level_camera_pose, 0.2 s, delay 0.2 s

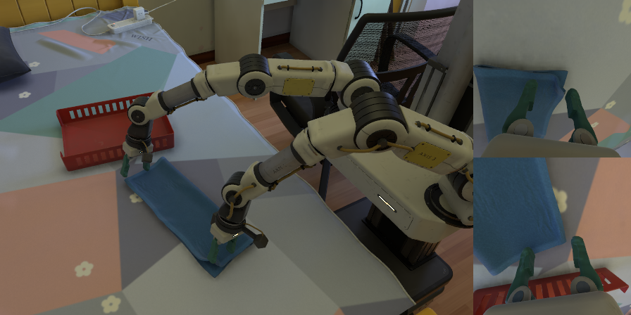R -274 824 831, -19 97 -17, -73 -26 -64, 58. L -12 821 548, -19 97 -17, -72 -26 -64, 45. Camera 874, 2 68 73, 100 -3 0
R432706458481597483427474436058 L497705387481597483428474436045

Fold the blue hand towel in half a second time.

R440699450479596484433474431058 L507692384484598485427478435045
